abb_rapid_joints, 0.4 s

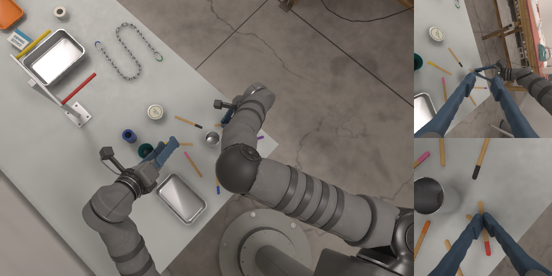R joints 103 -7 133 106 87 69 27, 492 -421 818, 28 16 -94, 49 -87 0, 0. L joints 68 -9 -38 59 -134 99 -19, 596 -222 1081, -9 -78 -62, -60 -46 66, 32. Camera 432 -126 1881, 9 -20 -98, -91 -42 0
T_ROB_R: MoveAbsJ [103.4,-7.3,133.3,106.4,86.8,69.1,27.4], vmax, fine, tool0;
T_ROB_R: g_MoveTo 0.0;
T_ROB_L: MoveAbsJ [67.9,-8.6,-38.5,59.4,-134.3,99.5,-19.2], vmax, fine, tool0;
T_ROB_L: g_MoveTo 31.7;

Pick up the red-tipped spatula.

T_ROB_R: MoveAbsJ [101.6,-6.6,132.5,107.2,88.1,70.8,24.3], vmax, fine, tool0;
T_ROB_L: MoveAbsJ [68.0,-8.7,-38.5,59.1,-134.3,99.5,-19.3], vmax, fine, tool0;
